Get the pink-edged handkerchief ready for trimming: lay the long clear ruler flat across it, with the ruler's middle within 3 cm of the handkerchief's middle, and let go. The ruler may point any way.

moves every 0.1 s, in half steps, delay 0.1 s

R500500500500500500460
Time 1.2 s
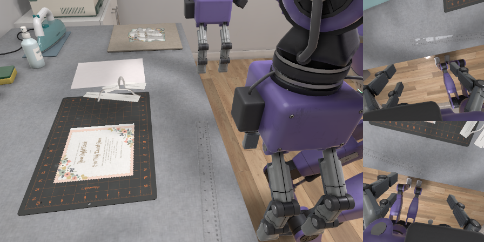C539 R518580407500600500488500599128e531532489 L530575304500600500488500599128e598528257

R500506484500492500460 L499500494
R501518459500478500460 L500500482
R500526443500468500500 L500500465
R500530436500466500460 L500502453
R500530436500466502460 L499500447
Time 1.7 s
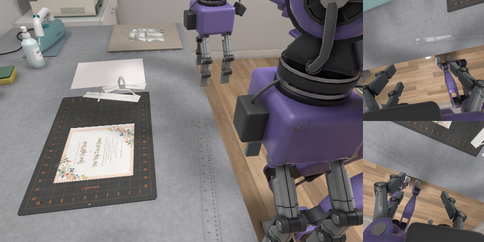C539 R517585397500600500468500595088e524536480 L530575298500600500488500599128e601529256

R501528439498464502460e471514446 L498500444
R501530441498464500460e473512447 L498500452
R501530441500466500460 L500500465
R498532442500466500460 L500500482
R500532445498464502460
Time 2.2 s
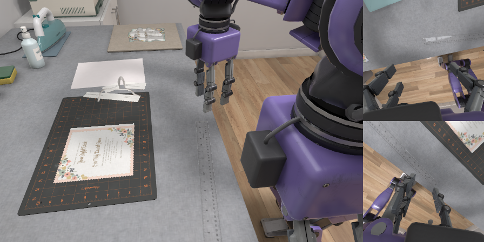C539 R517593380500600501438500579048e516541464 L529575287500600500488500599128e606531255

R499532447498464502461 L500500498
R499532447500466502500
R501534447500466500500
R501534449500464500500
R500534453498464500500
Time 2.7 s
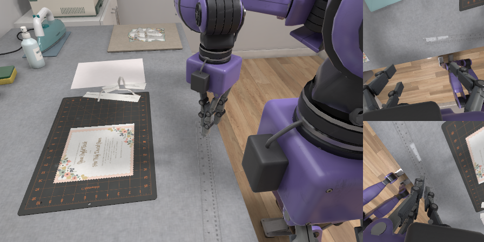C539 R517602366500600501416500554008e512547449 L529575286500600500488500599128e606531255

R500536453498466502500
R500536455500466502500e495516456
R500536455500464500500e497514458
R501538457498464500500
R501540459498466502500
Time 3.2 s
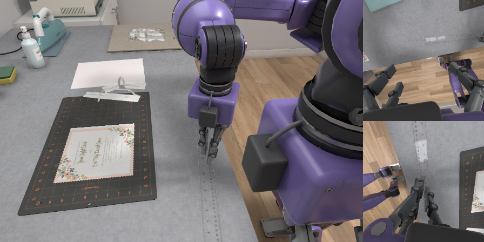C539 R517612353501600500403501522008e511553437 L529575286500600500488500599128e606531255

R500538463500468502500
R499534467500468500500
R501524478498478500500
R500510490498490502500
R500502498500498502500
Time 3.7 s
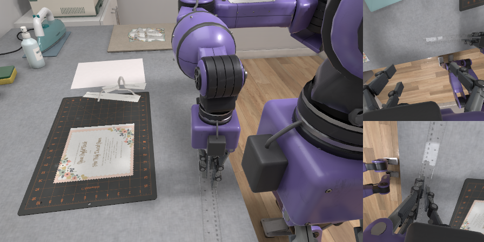C539 R517620346500600500400500500008e511557430 L529575286500600500488500599128e606531255

hold
hold
R500512502
R500530502
R502536502
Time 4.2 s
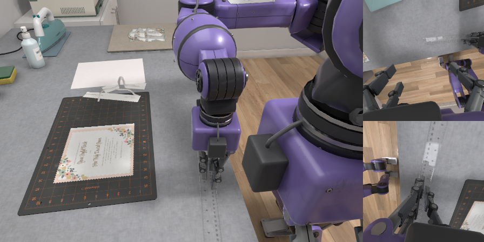C539 R517623346500600500400500500008e511559430 L530575286500600500488500599128e606531255

R500530500
R500516500
R500510500
hold
hold
R485508501500508500500
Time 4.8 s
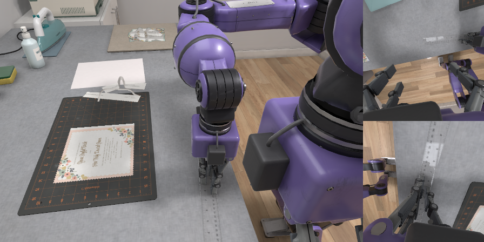C539 R517626346500600500400500500008e511561430 L530575286500600500488500599128e606531255

R473508500500514500500
R467508501500516500500
R473508502500514500500
R496508501500516500500
R521508498500518500500
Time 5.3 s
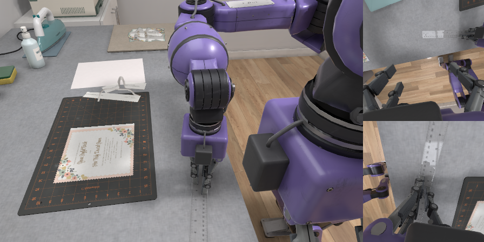C539 R512626346500600500401500511008e511561430 L530575286500600500488500599128e606531255

R542508495500522500500
R553508493500524500500
R555508492500526500500
R551508491500526498500
R543508489500522498500
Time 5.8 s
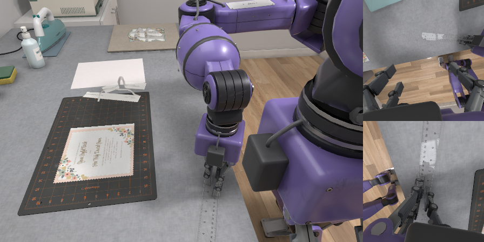C539 R524626344499600500406499534007e511562427 L530575286500600500488500599128e606531255

R535508489500516498500
R520506494
R509506498498504498500
hold
R504506499500500498500
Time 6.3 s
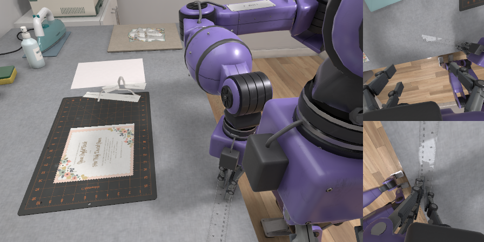C539 R529626343499600500409500542007e511562425 L530575286500600500488500599128e606531255

hold
R511506498500504500500
R517506496500508500500
R515506497
hold
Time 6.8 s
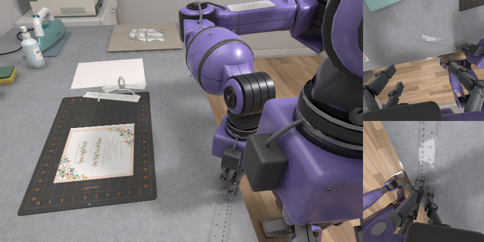C539 R531626342499600500411499545007e512562424 L530575286500600500488500599128e606531255

hold
R502494500
R503482505500500498540
R509476533500496500540
R518480565500494500540
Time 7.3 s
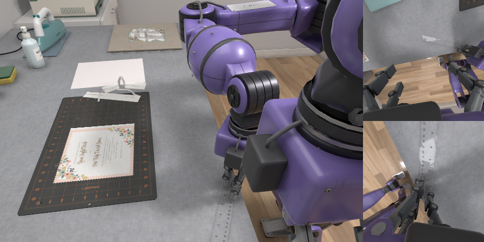C539 R531624343500600500410500544008e511561427 L529575286500600500488500599128e606531255

R522488585500492500540
R523492589500490498538e498488582 L500500502
R525496590500490498500
R525500590500490500500 L500500500
R525502591502490500500
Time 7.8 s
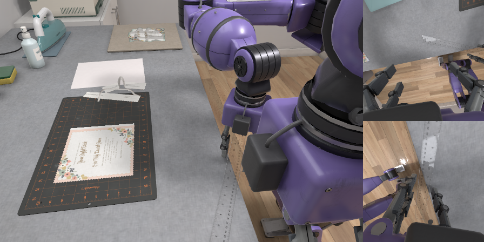C539 R538621366500600499407500537053e511559449 L529575286500600500488500599128e606531255

R525504590502490498500
R523508581502492498500
R520510568502494498500
R512506539
R503502513500498498500
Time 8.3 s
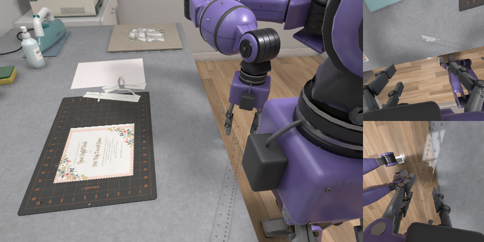C539 R544623387500600499404500529053e516559467 L530575287500600500488500599128e606531255

hold
hold
R500506498
R500514498
R500520500e499504494
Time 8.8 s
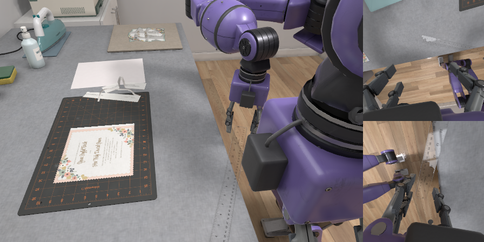C539 R544624387500600500404500529053e516560467 L529575287500600500488500599128e606531255

R498520500e500508498
R498512500e501504496
Re500502498
hold
R500498500500500500472
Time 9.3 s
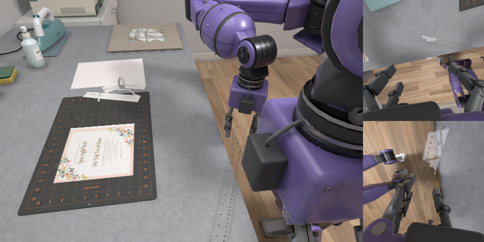C539 R544627387500600500404500529053e516561467 L530575286500600500488500599128e606531255

hold
hold
hold
hold
hold
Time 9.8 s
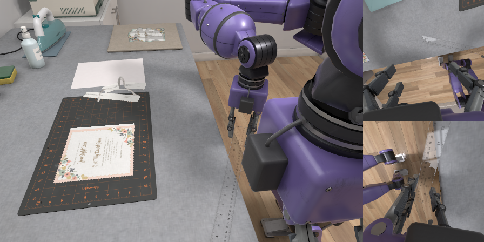C539 R544627387500600500404500529037e516561467 L529575286500600500488500599128e606531255

hold
R500488500
R498474500500502500500
R482462496500506500500
R470458495500510500500
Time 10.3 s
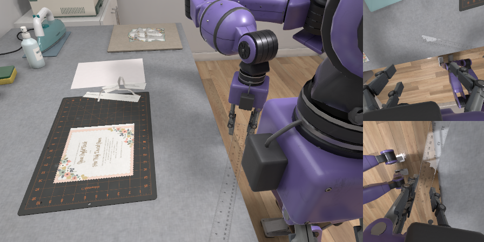C539 R543622387500600500405500531037e516558467 L530575286500600500488500599128e606531255

R476472497500508500500
hold
hold
hold
R482494496498512500500
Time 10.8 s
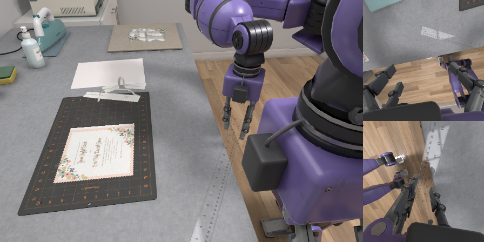C539 R540618387500600500406500534037e516555467 L529575286500600500488500599128e606531255

R464486494498522500500
R452484494500530500500
R448488493500534502500
R447490490500534502500e500490498
R447492490500534502500e500488500
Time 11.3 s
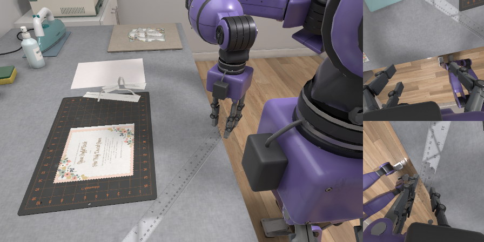C539 R527615385501600500419500559037e516553468 L529575286500600500488500599128e606531255

R447496490500534502500
R446498492498534502500
R446500492498534502500
R446500492500534502500
R447502490500534500500
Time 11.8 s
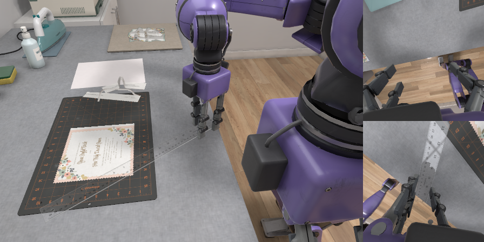C539 R513615383500600500442500582037e516553467 L529575287500600500488500599128e606531255

R447502490500534500500
R447506490500534502500
R447508490500532502500
R447514490500532502500
R449520491500532502500e495504485
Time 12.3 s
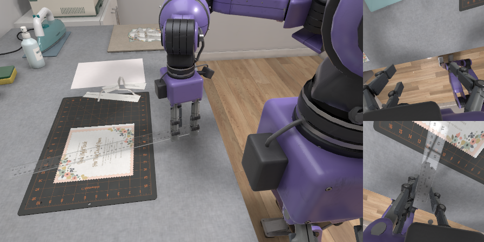C539 R498617380501600500471500596037e514555462 L529575286500600500488500599128e606531255

R456532494500528502500
R468538495500520502500
R484536497500510502500
R496526499498502500500
R500514500
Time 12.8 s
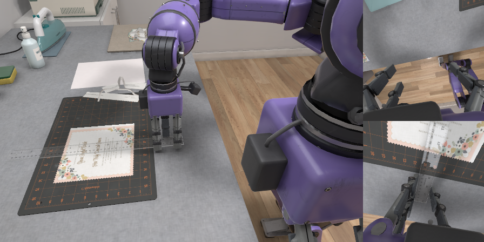C539 R491626379501600500487500599037e514559460 L529575286500600500488500599128e606531255

R500504500500500500500
hold
hold
R502500500500500498521
hold
hold
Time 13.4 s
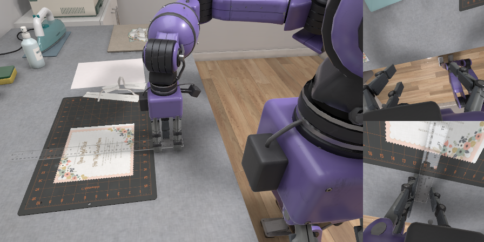C539 R491626379501600500487500599037e514559460 L529575286500600500488500599128e606531255

hold
hold
hold
R500486500
R500458500500500502500
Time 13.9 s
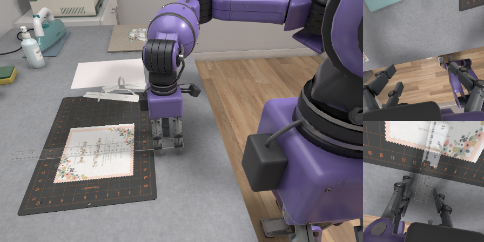C539 R491626379502600500487500599058e514559460 L529575286500600500488500599128e606531255

R503430507499500504500
R508410518
R517408534
R531418554
R537440563
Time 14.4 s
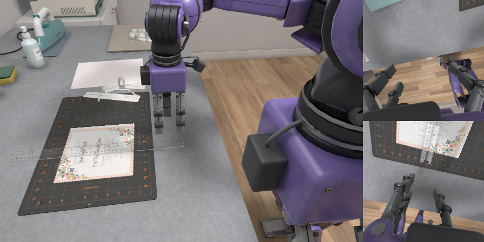C539 R494605384499600499487501599058e516548468 L529575286500600500488500599128e606531255

R534460561e527468555
R524478542e520480539
R510492519
R503502505
hold
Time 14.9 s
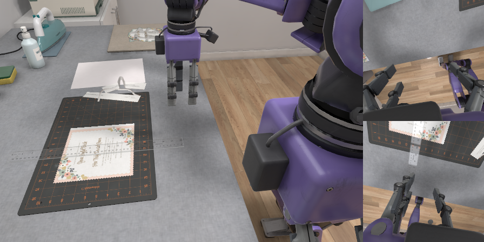C539 R500597395500600499487501599058e521544477 L530575286500600500488500599128e606531255

hold
hold
hold
hold
hold
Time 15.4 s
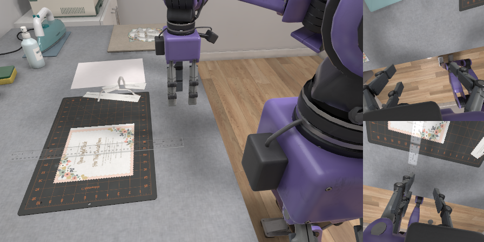C539 R500597395500600500487500599058e521544477 L529575287500600500488500599128e606531255

hold
R500500500
hold
hold
hold
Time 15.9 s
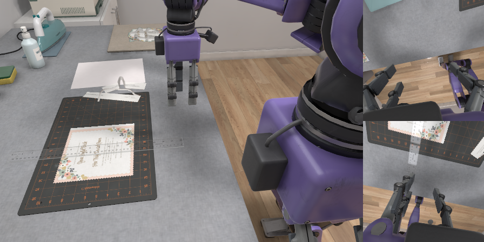C539 R500597395500600500487500599058e521544477 L529575287500600500488500599128e606531255

done
